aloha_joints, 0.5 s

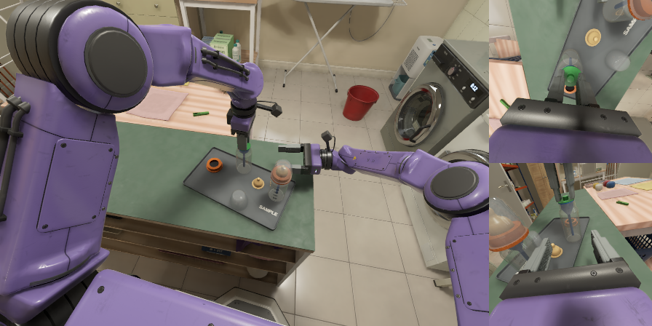R joints 98 9 26 61 82 -85 70, 573 10 87, -11 98 -14, 99 11 0, 75. L joints 139 -4 14 85 10 -64 124, 559 136 143, 0 0 -100, -100 1 0, 25. Torso joints 710. Base. Camera 123 19 618, 59 16 -79, 25 -97 0
[2.422, -0.075, 0.238, 1.480, 0.175, -1.112, 2.169, 0.26, 1.706, 0.165, 0.446, 1.061, 1.438, -1.487, 1.222, 0.80, 0.710, 0.000, 0.000, 0.000]

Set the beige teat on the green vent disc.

[2.505, -0.132, 0.277, 1.547, 0.226, -1.115, 2.264, 0.53, 1.705, 0.166, 0.446, 1.061, 1.438, -1.488, 1.221, 0.80, 0.710, 0.000, 0.000, 0.000]
